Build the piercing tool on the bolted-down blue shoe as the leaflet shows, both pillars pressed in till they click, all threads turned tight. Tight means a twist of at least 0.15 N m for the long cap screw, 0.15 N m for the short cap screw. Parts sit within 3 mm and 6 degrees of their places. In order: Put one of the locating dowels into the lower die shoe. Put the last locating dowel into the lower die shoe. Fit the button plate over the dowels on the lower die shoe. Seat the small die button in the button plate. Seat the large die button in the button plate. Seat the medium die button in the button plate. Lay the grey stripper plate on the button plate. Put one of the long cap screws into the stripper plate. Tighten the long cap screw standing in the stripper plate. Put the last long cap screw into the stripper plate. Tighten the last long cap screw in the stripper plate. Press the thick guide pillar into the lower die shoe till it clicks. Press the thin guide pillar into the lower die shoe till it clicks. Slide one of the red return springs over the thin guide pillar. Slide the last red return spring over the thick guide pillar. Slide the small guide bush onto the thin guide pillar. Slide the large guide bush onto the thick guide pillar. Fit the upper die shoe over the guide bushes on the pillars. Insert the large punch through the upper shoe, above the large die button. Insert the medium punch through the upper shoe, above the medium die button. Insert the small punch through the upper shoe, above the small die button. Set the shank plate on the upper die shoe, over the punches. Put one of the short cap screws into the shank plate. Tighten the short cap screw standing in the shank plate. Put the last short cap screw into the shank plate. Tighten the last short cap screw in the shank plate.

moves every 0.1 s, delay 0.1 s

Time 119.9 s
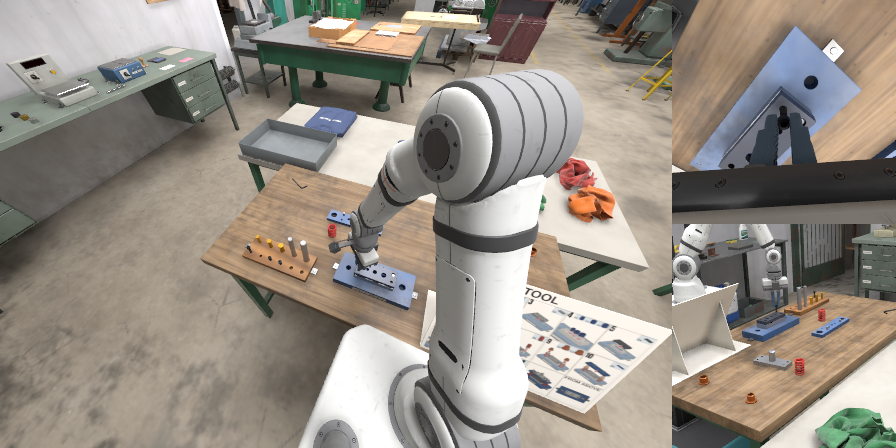C552 R523668336501600501462499592011e536528293

R500506500
R500506500
R500506500
R500505499
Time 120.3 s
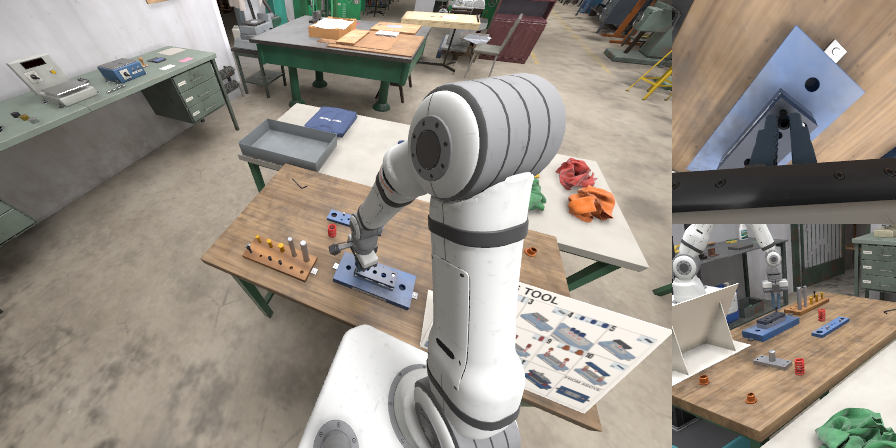C552 R523671336501600501462499592011e535529295

R500505500
R500506500
R500506500
R500499499500500500500
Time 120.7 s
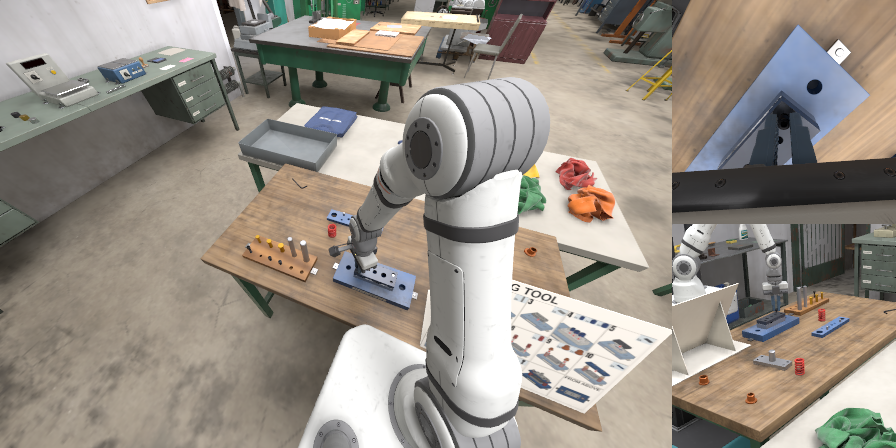C552 R523673336501600501462499592011e534531297

R500498500
hold
hold
hold
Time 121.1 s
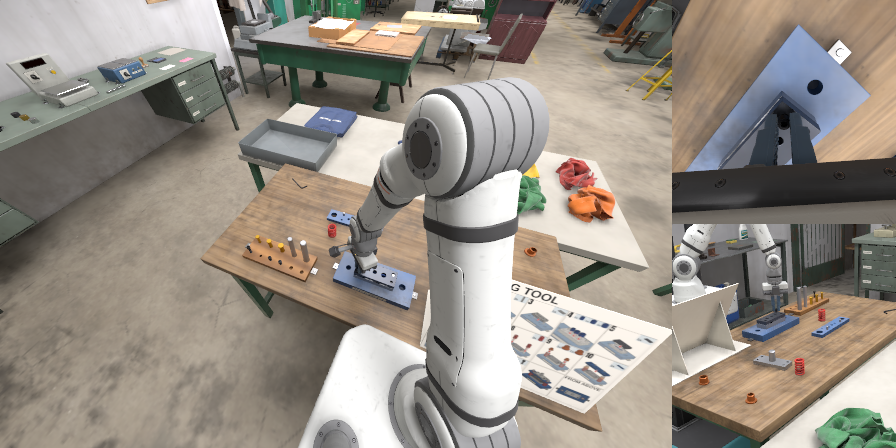C552 R523673336501600501462500592011e534531297

hold
R500500500501523500500
R500501501501546500500
R500501500500554500500
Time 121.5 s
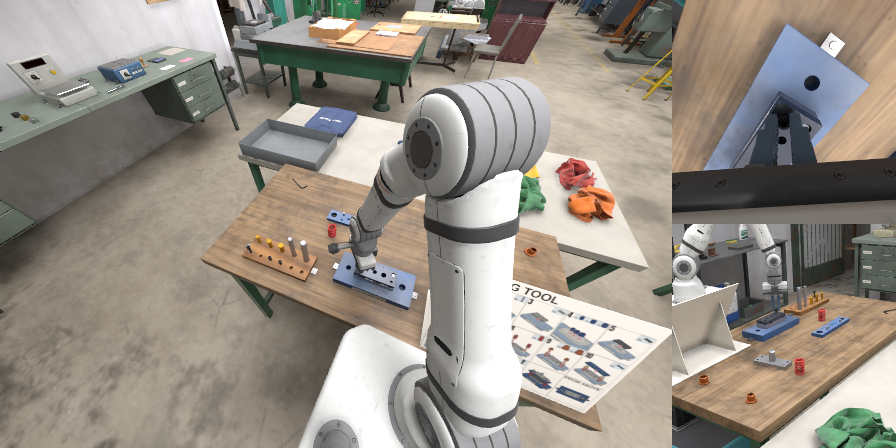C552 R523673336501600501494499600011e534530297

R500500501500555499500
R500500501500555499500
R500500501501555499500
R500499501501555499500
